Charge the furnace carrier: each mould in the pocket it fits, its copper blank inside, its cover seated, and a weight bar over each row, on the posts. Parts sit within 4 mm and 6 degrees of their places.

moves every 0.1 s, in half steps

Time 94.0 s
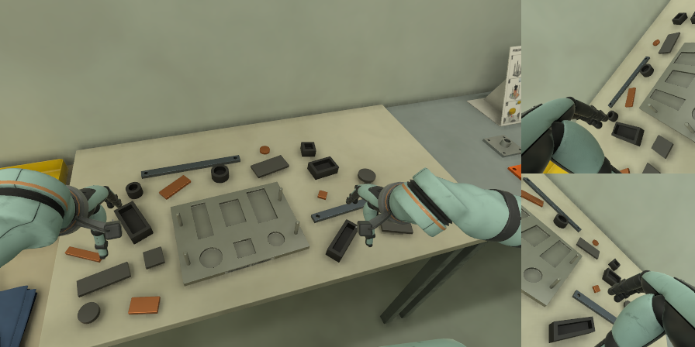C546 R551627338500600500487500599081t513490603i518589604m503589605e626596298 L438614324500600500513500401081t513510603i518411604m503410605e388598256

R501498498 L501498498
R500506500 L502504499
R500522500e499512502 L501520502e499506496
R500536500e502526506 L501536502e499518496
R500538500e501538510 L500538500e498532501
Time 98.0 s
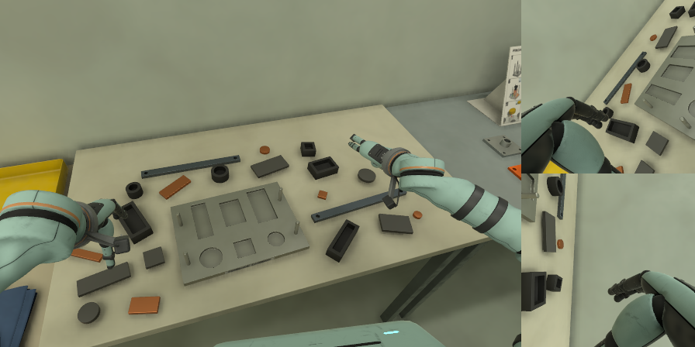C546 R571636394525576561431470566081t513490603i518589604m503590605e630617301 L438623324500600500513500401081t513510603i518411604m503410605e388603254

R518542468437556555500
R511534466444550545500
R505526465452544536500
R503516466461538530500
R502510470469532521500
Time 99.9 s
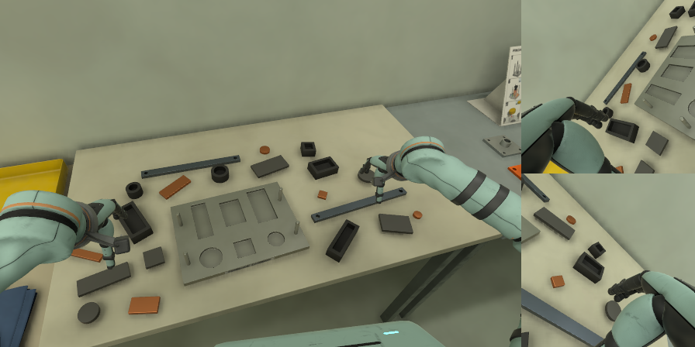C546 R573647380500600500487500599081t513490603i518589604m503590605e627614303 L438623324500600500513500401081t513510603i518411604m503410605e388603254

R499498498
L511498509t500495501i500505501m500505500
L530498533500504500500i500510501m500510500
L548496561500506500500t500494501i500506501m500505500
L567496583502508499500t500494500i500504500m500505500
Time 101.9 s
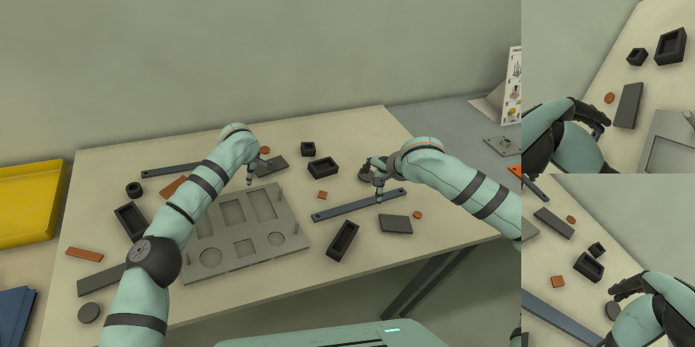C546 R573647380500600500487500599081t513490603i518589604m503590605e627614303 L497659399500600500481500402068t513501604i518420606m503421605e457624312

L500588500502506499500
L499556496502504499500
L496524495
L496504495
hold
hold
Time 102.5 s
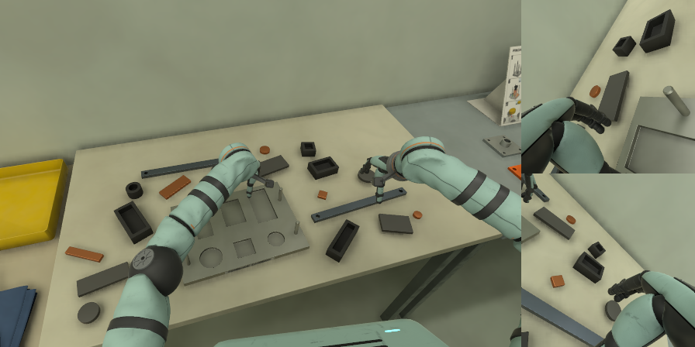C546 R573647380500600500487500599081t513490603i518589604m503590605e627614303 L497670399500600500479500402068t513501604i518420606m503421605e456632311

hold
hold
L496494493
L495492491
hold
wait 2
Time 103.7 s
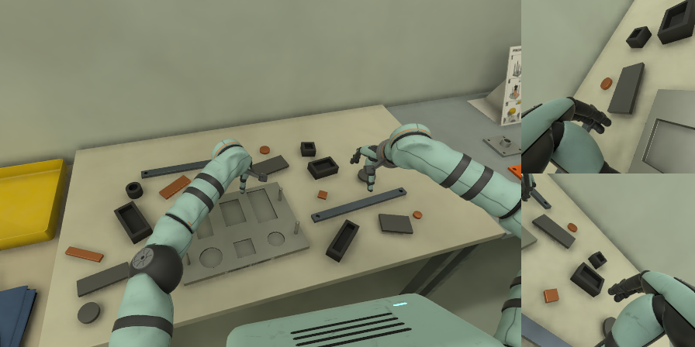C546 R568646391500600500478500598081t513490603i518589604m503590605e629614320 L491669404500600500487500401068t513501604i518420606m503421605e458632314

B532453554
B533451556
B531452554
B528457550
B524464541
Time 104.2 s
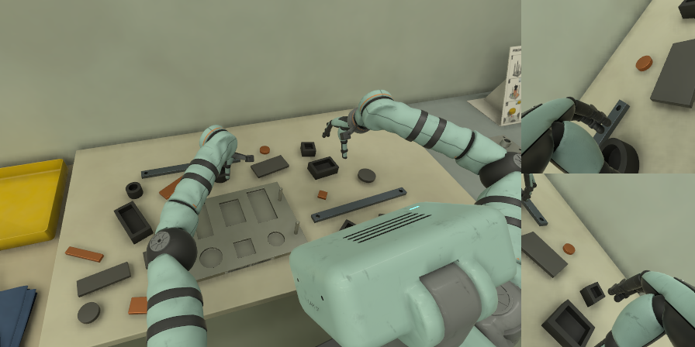C546 R555647421500600500459500591081t513490603i518589604m503590605e628614362 L477670417500600500508500400068t513501604i518420606m503421605e461632321

L495494491 B517473530
B509485517
hold
hold
hold
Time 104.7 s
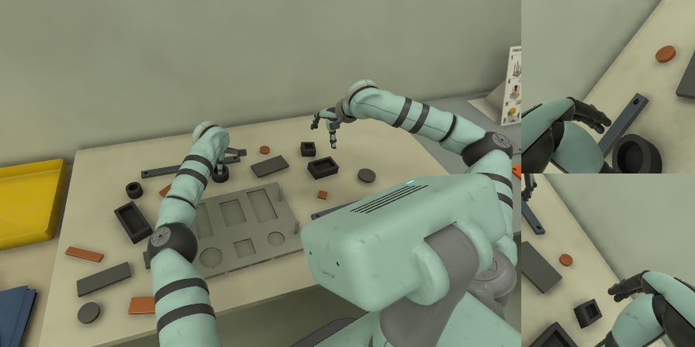C546 R549646427500600500453500589081t513490603i518589604m503590605e627613374 L471669419500600500513500401068t513501604i518420606m503421605e461632323

hold
hold
hold
hold
hold
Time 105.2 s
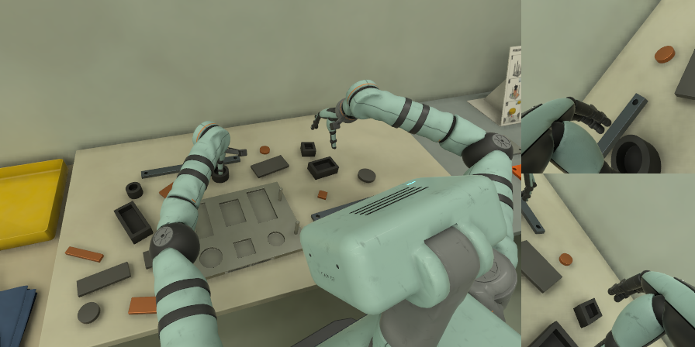C546 R549647428500600500454500589081t513490603i518589604m503590605e627614374 L472670420500600500513500401068t513501604i518420606m503421605e462632323

hold
hold
hold
hold
hold
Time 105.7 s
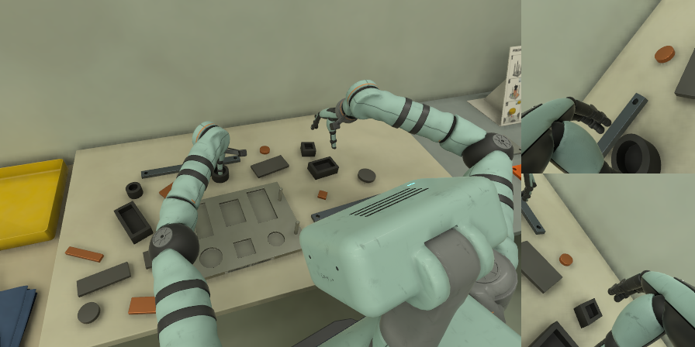C546 R549647428500600500454500589081t513490603i518589604m503590605e627614374 L472670420500600500513500401068t513501604i518420606m503421605e462632323

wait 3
R499496496
hold
hold
L498508494
L498520492
L500528492
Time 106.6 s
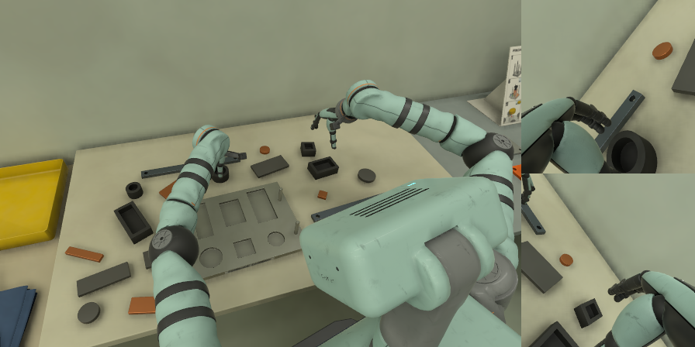C546 R549647427500600500454500589081t513490603i518589604m503590605e627614374 L472673419500600500513500401068t513501604i518420606m503421605e462633323

L498530494
L498526494
L500520494
L500510494
hold
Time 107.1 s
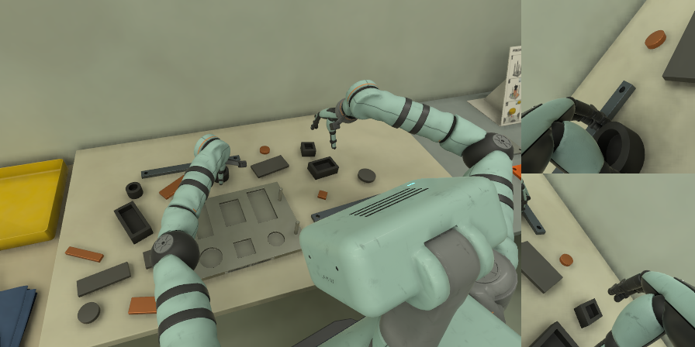C546 R549647427500600500454500589081t513490603i518589604m503590605e627614374 L472679419500600500513500401068t513501604i518420606m503421605e462637322

hold
R474496509500498500500t500502501i500498501m500497500 Lt500497500i500501500m500503500
R447496525500496500500t500508501i500492501m500492500 L499496496t500491500i500507500m500508500
R422498540500494500500t500511501i500489501m500488500 Lt500487500i500510500m500512500
R404498550502492499500t500512500i500488500m500488500 Li500510500m500510500
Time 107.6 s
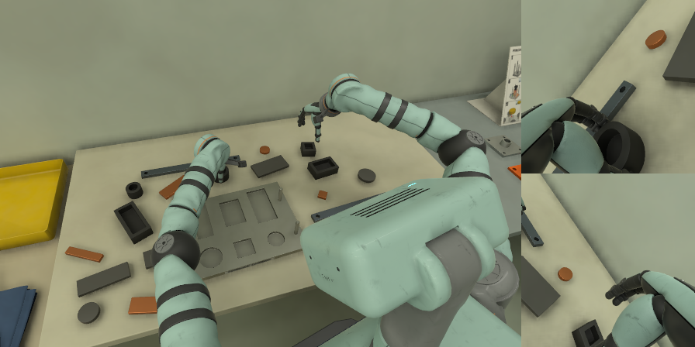C546 R536647435500600499450501587069t513498605i518579606m503580605e615616379 L471679419500600500513500401052t513493604i518428606m504429605e462637322

R396500552502490499500t500512500i500489500m500488500 Lt500501500i500504500m500505500
R398506549502490501500t500502500i500499500m500499500 Lt500497500i500499500m500501500
R405526545502492501500t500508500i500495500m500496500 Lt500491500i500502500m500502500
R414550541504492501500t500504500m500496500 Lt501484499i500505500m500503499
R436578530504490501500t500506500i500497500m500498500 Li500507500m500504499
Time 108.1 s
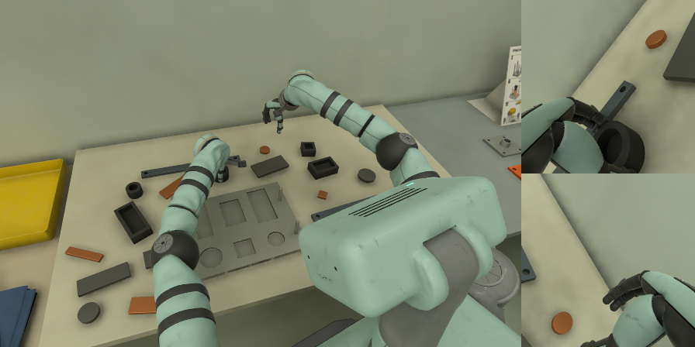C546 R511656449501600499443502582049t513509605i518570605m504571605e582621381 L471679419500600500513500401050t513491605i518428606m503429605e462637322

R459594518504492501500t500501500i500499500m500498500 L500492494t500486499i500509500m500506499
R479582508504494501500t500503500i500498500m500499500 L502472493500502500500i499509499m500507499
R494558500502496501500t500499500i500499500m500498500 L502452485
R501528496 L502444448500506500500
L501448406500510500500
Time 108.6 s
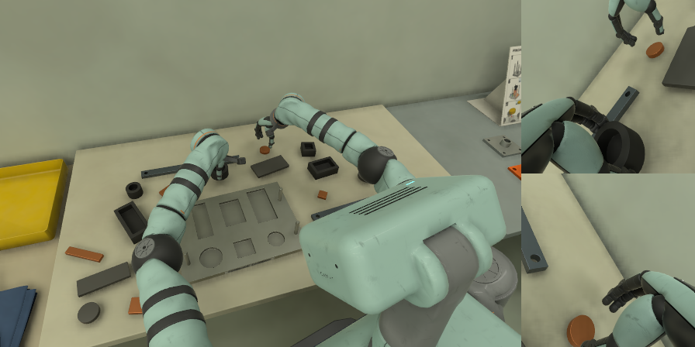C546 R507673451500600499439501580047t513510605i518569605m504570605e573630380 L472670412499600501510501400050t513492605i517429605m503430605e455635319

L500464382499512498500e398506431
R500496492 L500484373498512499500e408506424
L500494373498512499500e422506422
L502496373498514499500
L504498372496514499500t501486498m501503499
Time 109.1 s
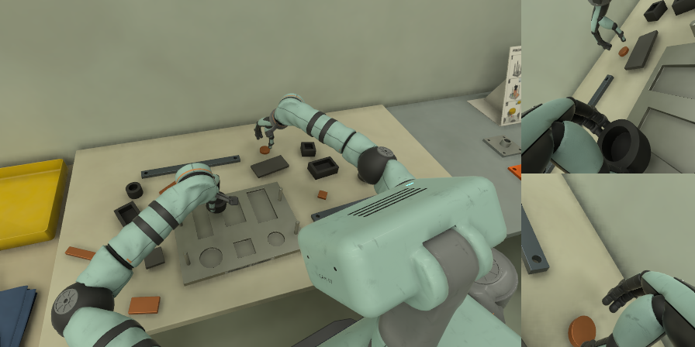C546 R507673451500600500439500580047t513509605i518569605m504570605e573630379 L472667378499600502498502400048t512491605i517429605m503432605e429637297

L504500372496512499500
L502502373496512499500
L501506379496512499500
L503514406495510497500
L503520437498506499500
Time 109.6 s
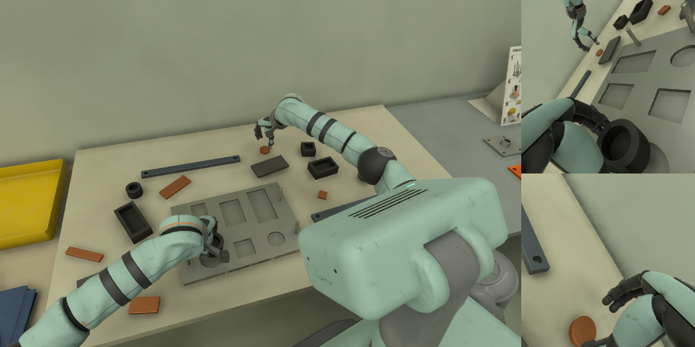C546 R507672451500600500439500580047t513509605i518569605m504570605e573630379 L472669348500600501488501401048t513491604i517428605m504431605e417635274

L503514468498504499500
L501502489
hold
hold
hold
hold
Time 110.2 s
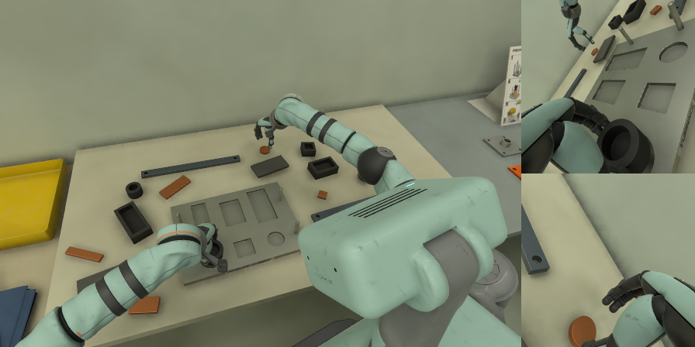C546 R507672451500600500439500580047t513509605i518569605m504570605e573630379 L472671346500600500487500401048t513491604i517428605m504431605e416635270

L504498501
R505496495 L505498503
hold
hold
hold
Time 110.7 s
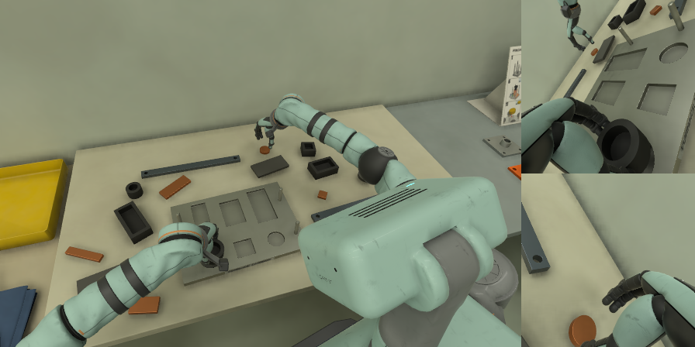C546 R507672451500600500439500580047t513509605i518569605m504570605e573631380 L473671346500600500487500401048t513491604i517428605m504431605e417635271

L497498497500500494500
L491498498502500485500
L489498499501500483500
L491498498502500485500
hold
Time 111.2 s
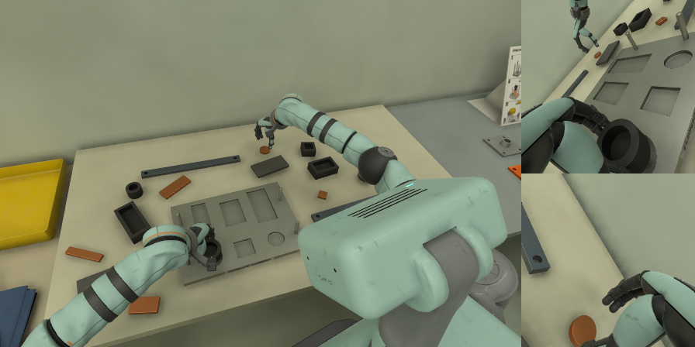C546 R507672451500600500439500580047t513509605i518569605m504570605e573631380 L471672346513599501487503401048t513491604i517428605m504431605e416637265

hold
hold
R503508497500498500500 L502506499499500498500
R503520497 L502516499
R503526497 L502516499
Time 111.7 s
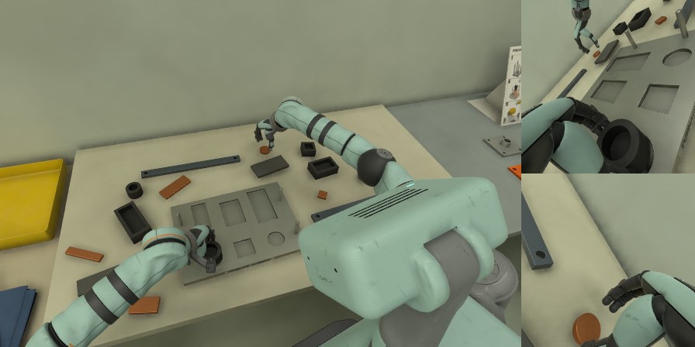C546 R507676451500600500439500579047t513509605i518569605m504570605e573632379 L471674346514599501487503401048t513491604i517428605m504431605e416638265

R503528497 L502514499
R503524495 L503510497
R505518495 L501508498
L502502499
hold
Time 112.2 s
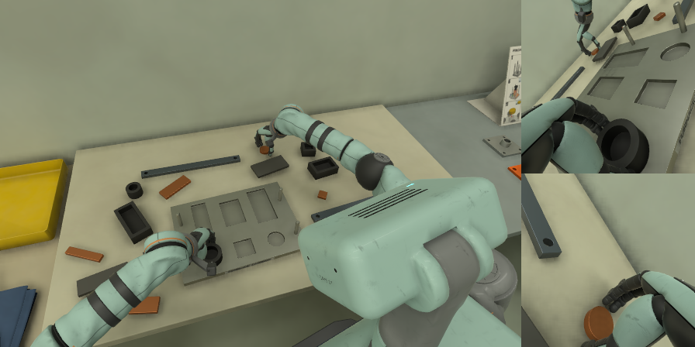C546 R507681451500600500439500579047t513509605i518569605m504569605e572635379 L471677346514599501487503401048t512491604i517429605m504431605e416640264

hold
Rt500503500i500497500m500497500 Lt501490499i500507500m499503500
Rt500508500i500492500m500492500 Lt500497500i500502500m500501500
Rt500512500i500488500m500488500 Lt500501500i500499500m500499500
Rt500503500i500498500m500499500 L502494499t500501500i500499500
R503498495t500507499i500496499m500498499 L500470500500504500500t500502500i500498500m500498500
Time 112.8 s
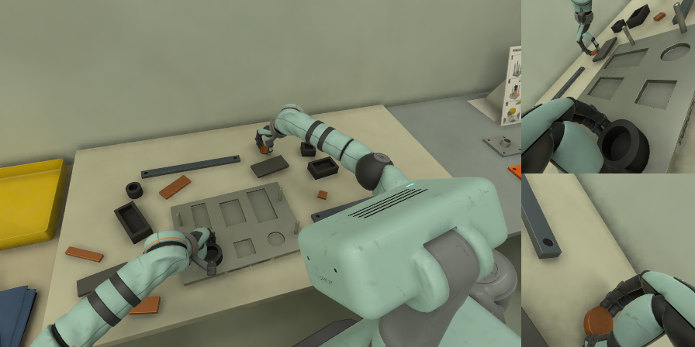C546 R507681451500600500439500579034t513516605i518562606m504562605e572635379 L471676346514599501486502401052t512493604i518427605m503430605e416640265

Rt501511497i500494498m500498498 L494440502501508502500t500502500i500498500m500497500
Rt501513497i500492498m500496499 L474422511499518504500t500506500i500495500m500494500
R503494495t501512497i500490498m500495499 L449416525500530506500t500508500i500494500m500492500e499466511
R503474495 L423434536502534506500i500496500e502488516
R499452490501498502500 L407462545502534506500t500503500
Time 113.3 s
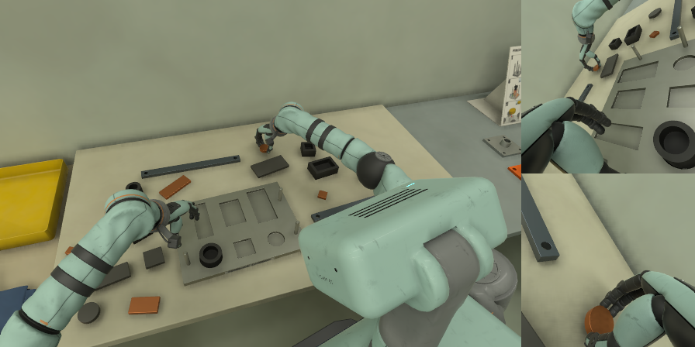C546 R507678451500600500439500579030t513518604i518561605m503561605e573634379 L457658353509600498464502407067t512501604i518421605m503422605e415631266

R488438458501496502500e528470511 L397484548502534506500
R478436423500494500500 L395494548502534508500
R472454400500492500500 L397500548502532508500
R469476388498492501500 L397508548502532508500
R465490383498492499500 L401526546505532509500
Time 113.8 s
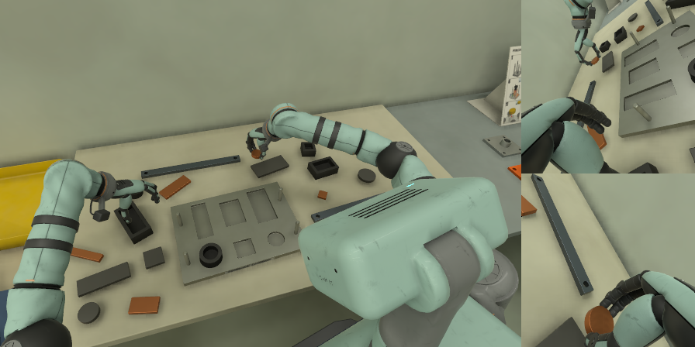C546 R499667427500600501434499575030t513518604i518561605m503561605e584628382 L427658367505600498436501424067t512501604i518421605m503421605e420633280

R463496384498492499500 L414544541505532509500
R463496384498492501500 L446554523502526508500
R463494382498492501500 L479552508502516506500
R462494380498490501500 L496530499502508506500
R462496380498490501500
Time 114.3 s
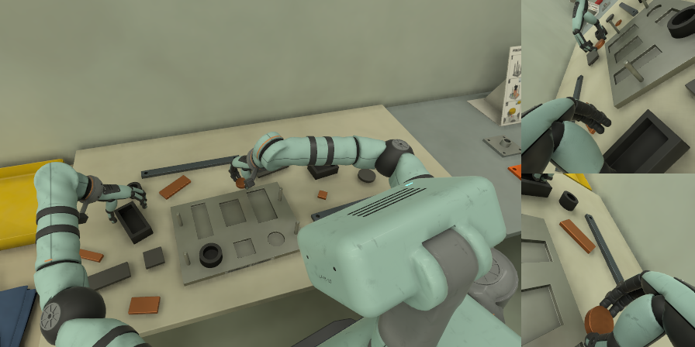C546 R489667395500600501428499570030t513518604i518561605m503561605e582626382 L416670372501600500423501436067t512501604i518421605m503421605e427636294

R465496381498492499500e454488492
R463496384498492499500e447484488
R463496384498492501500
R463496384500492500500
R466498385500492500500
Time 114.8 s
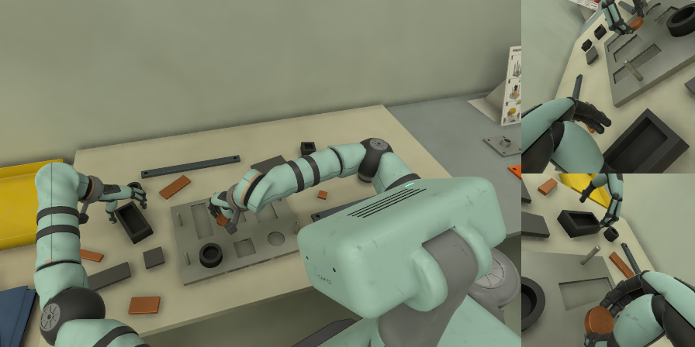C546 R478667363500600501423500564030t513518604i518561605m503561605e567622378 L416670372500600500423500436067t512501604i518421605m503421605e427636294

R467496391498492501500
R473496410498494501500
R482496436500496500500 L504496499
R493496467
R501496489498498501500
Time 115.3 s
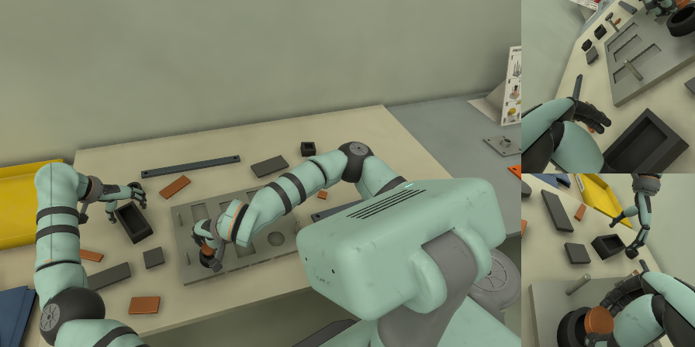C546 R472667346500600500421500561030t513518604i518561605m503561605e554620371 L416670372500600500423500436067t512501604i518421605m503421605e427636294

R504496499
hold
hold
hold
R502496501
hold
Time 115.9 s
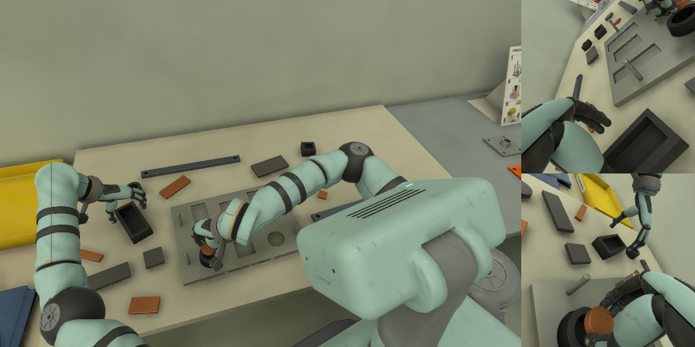C546 R472667346500600500421500561030t513518604i518561605m503561605e555620372 L416670372500600500423500436067t512501604i518421605m503421605e427636294

R502496501
hold
hold
hold
R503504497 L505508496
R505514496 L505520496
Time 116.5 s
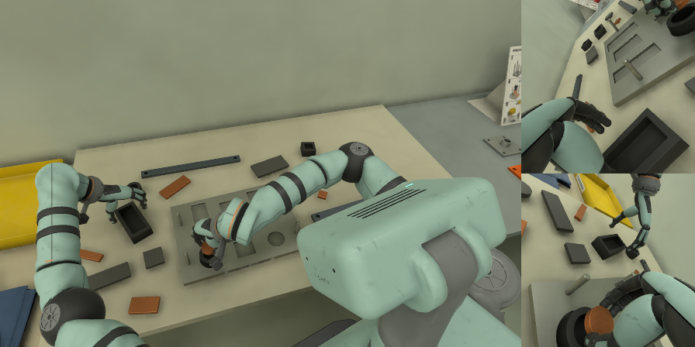C546 R472668346500600500420500561030t513518604i518561605m503561605e555620372 L416671372500600500423500436067t512501604i518421605m503421605e427637294

R506516498 L505526496
R504514499 L503530497
R504510499 L503526497
R504506499 L505518496
L503508497
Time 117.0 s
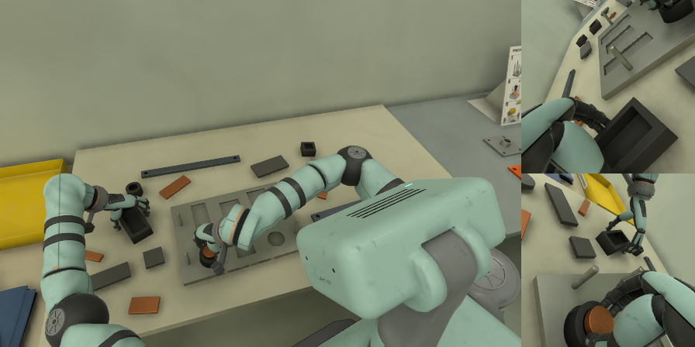C546 R472672346500600500420500561030t513518604i518561605m503561605e555623372 L417679372500600500423500436067t512501604i518421605m503421605e427641293

hold
L504496499
hold
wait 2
Rt500506499i499496499m500498499 Lt500494500i500505500m500506500
Rt500499500i500499500m500499500 Lt500488500i500511500m500512500
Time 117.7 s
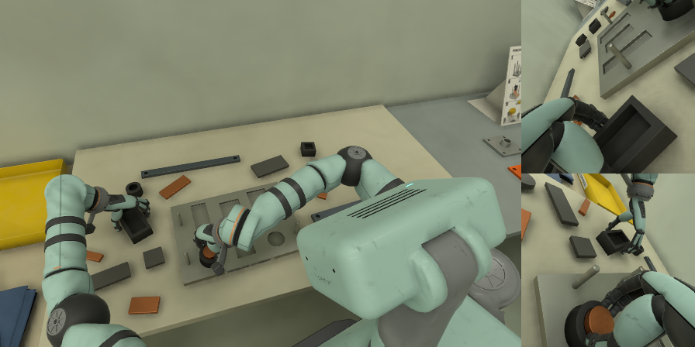C546 R472672346500600500420500561030t513518604i518561605m503561605e555623372 L416679372500600500423500436062t512498604i518424605m503424605e428641293

Ri500501500m500501500 Lt500487500i500512500m500512500
R504492499t500499500i500502500m500502500 Lt500497500i500501500m500501500
R507470504501504502500t500499500i500503500m500503500 Lt501493500i500502500m500501500
R513446515502508501500t500496500i500505500m500505500 Lt501487500i500505500m500502500
R536446548502514499500t500490500i500510500m500510500 Lt501486500i500507500m500504500
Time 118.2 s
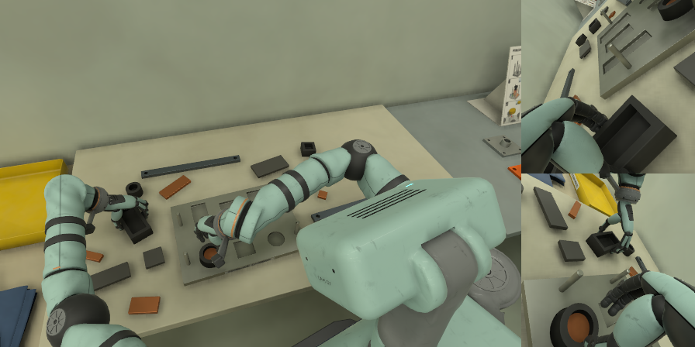C546 R474665349500600501423499564038t513514604i518565605m503565605e556619372 L416679372500600500423500436052t513493605i518428605m503428605e428641293

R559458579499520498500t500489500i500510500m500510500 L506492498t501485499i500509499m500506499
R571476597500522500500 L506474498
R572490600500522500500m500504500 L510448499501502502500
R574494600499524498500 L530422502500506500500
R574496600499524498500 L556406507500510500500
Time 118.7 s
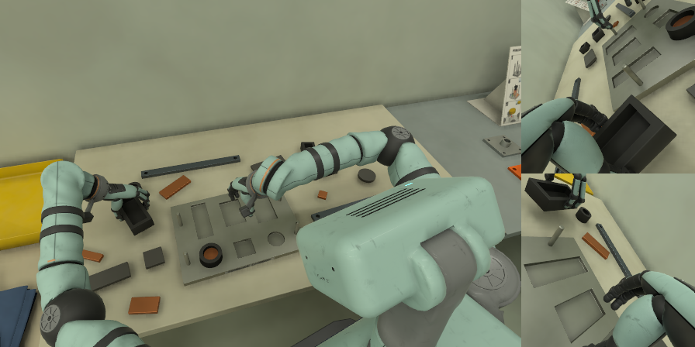C546 R493661376500600500439500579057t513505604i518574605m503574605e577615380 L421667373500600500421500438051t513492605i518429605m503428605e427637294

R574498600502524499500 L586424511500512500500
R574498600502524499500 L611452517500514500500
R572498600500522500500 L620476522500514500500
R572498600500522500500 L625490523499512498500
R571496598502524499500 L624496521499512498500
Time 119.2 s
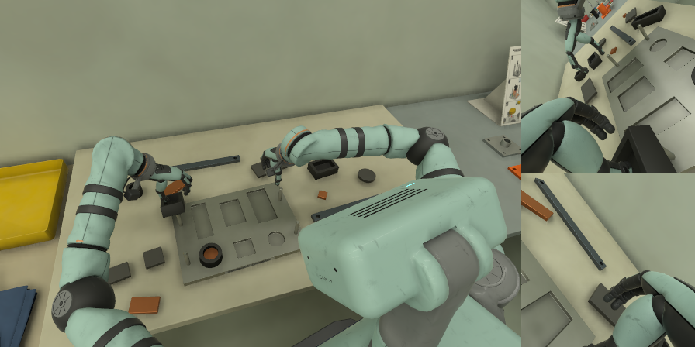C546 R513661404500600499457500590057t513505604i518574605m503574605e597617382 L451658378499600500414499448035t513482604i518436605m503433604e430635298

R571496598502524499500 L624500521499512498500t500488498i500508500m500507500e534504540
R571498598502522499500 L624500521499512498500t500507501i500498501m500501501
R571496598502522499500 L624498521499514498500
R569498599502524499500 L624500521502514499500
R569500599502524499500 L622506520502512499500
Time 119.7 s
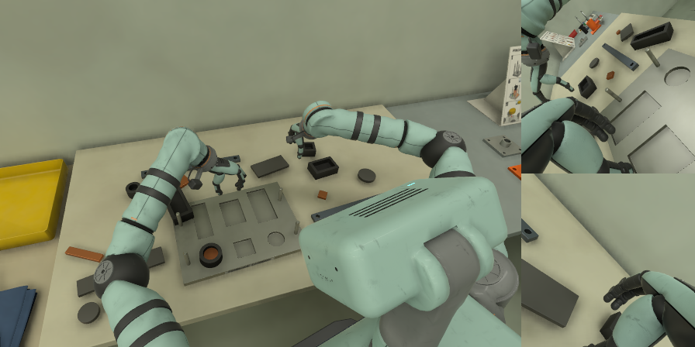C546 R532661433500600500478500598057t513505604i518574605m503574605e607618381 L485659385499600500409499459039t513486605i518435606m503435605e441635310

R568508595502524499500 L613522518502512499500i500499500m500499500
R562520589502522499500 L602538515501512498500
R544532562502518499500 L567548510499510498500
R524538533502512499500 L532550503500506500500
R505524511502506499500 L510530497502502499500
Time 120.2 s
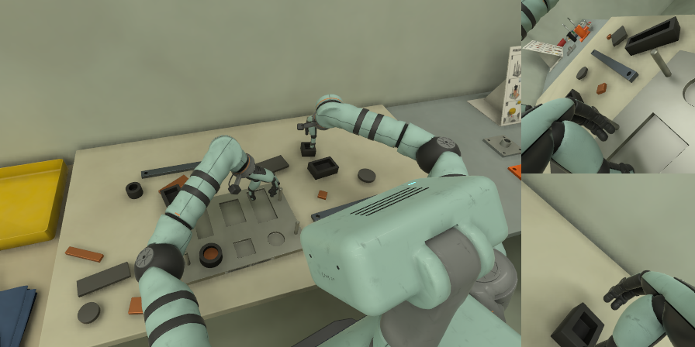C546 R545670451500600499495501600057t513504604i518574605m503574605e607623381 L505671389499600499405499467040t513487605i518434606m503434605e455641318

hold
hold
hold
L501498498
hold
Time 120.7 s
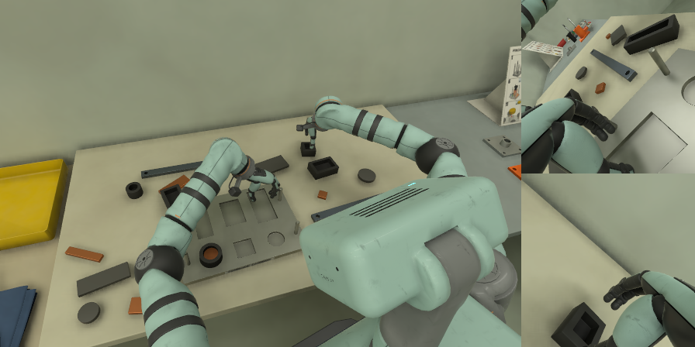C546 R545670451500600500495500600057t513504604i518574605m503574605e606624381 L505671389500600500405500467040t513487605i518434606m503434605e455642318

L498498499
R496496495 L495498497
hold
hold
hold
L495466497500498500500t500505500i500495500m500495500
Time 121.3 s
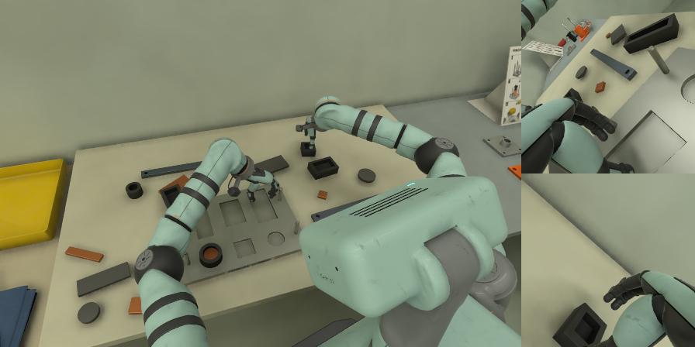C546 R545670451500600500495500600057t513504604i518574605m503574605e606624381 L504671389500600500405500467040t513487605i518434606m503434605e455642318

L484434496500494500500t500511500i500489500m500490500
L455420494500490500500t500513500i500487500m500488500
L423420492500490500500m500491500
L398442491500488500500
L381470492500488500500
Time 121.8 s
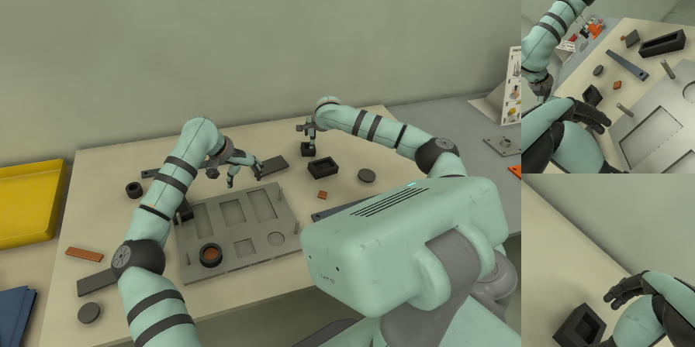C546 R545670451500600500495500600057t513504604i518574605m503574605e606624381 L489654388499600500409499459066t513500605i518421606m503421605e447632315

L373488492500488500500
L375496491500488500500
L375498491500488500500
L381502492500488500500
L404506491501490502500
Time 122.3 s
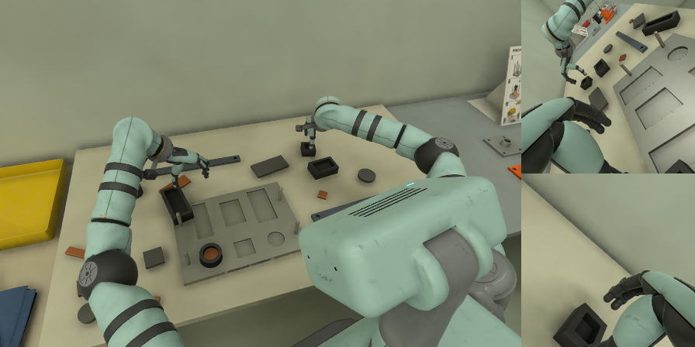C546 R545670451500600500495500600057t513504604i518574605m503574605e606624381 L454653387501600500414501449068t513501605i518420606m503421605e438630308

L434510494501492502500
L467506495
L493500496
L501498498
hold
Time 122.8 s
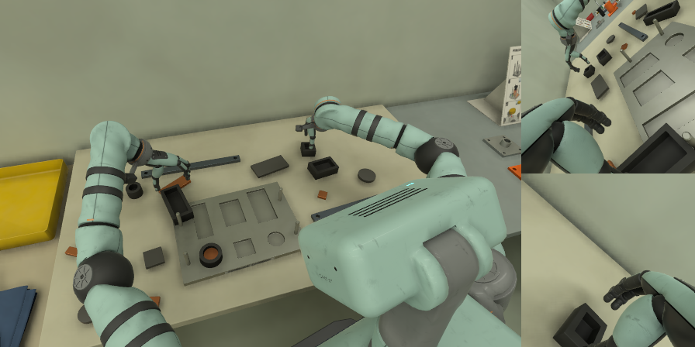C546 R545670451500600500495500600057t513504604i518574605m503574605e606624381 L445655386500600500416500446068t513501605i518420606m503421605e437629307

R499490498 L501500496
R499466498 L500516494500502500500
R501440496 L498536492500504500500
R501432496 L498544492500504500500
R499438496 L500548494500504500500
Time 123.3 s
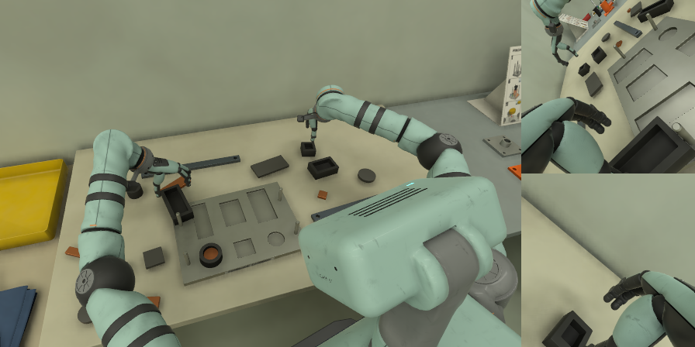C546 R545660451500600500495500600057t513504604i518574605m503574605e606620381 L444662386500600500415500448068t513501605i518420606m503421605e437633306

R499462498 L501550496
L501548496501502502500
L501544496
L501536496500500500500
R501496496 L501518496
